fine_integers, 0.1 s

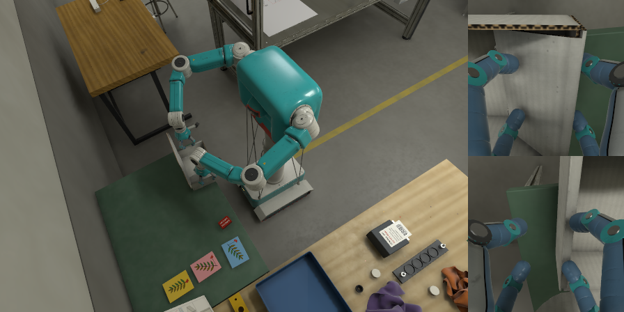R 494 -145 90, -1 1 -100, 77 64 0, 50, tips 0 -31 123, 36 0 124, 0 32 123, -31 0 123. L 492 83 61, 0 -5 -100, -64 77 -4, 68, tips 0 42 123, 40 0 123, 0 -40 123, -42 0 123. Base. Camera 593 815 1396, -18 -48 -86, -87 49 -9
49385,-14520,9003,-13233,-28371,-115,4955,0,-3125,12280,3646,0,12379,0,3170,12300,-3126,0,12274,49172,8348,6054,10597,-29388,730,6820,0,4195,12328,4021,0,12318,0,-3966,12315,-4237,0,12316,0,0,0

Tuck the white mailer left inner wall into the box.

49356,-14809,8263,-13229,-28441,126,4988,0,-3067,12294,2746,0,12279,0,3154,12331,-3079,0,12270,49281,8470,5512,10646,-29532,397,6433,0,4195,12228,3609,0,12306,0,-3466,12315,-4237,0,12216,9,-1,0
